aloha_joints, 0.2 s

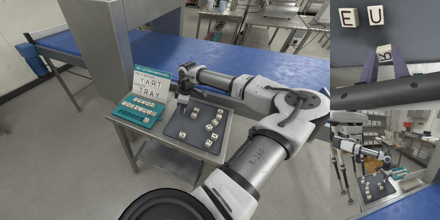R joints 57 106 -101 99 -76 76 144, 759 -74 43, 1 0 -100, -97 26 -1, 25. Torso joints 607. Base. Head 2 46. Camera 251 2 559, 70 2 -72, 3 -100 0
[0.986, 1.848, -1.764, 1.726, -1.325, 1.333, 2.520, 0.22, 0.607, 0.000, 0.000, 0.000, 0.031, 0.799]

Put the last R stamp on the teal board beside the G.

[0.986, 1.862, -1.743, 1.727, -1.309, 1.352, 2.468, 0.00, 0.607, 0.000, 0.000, 0.000, 0.031, 0.799]
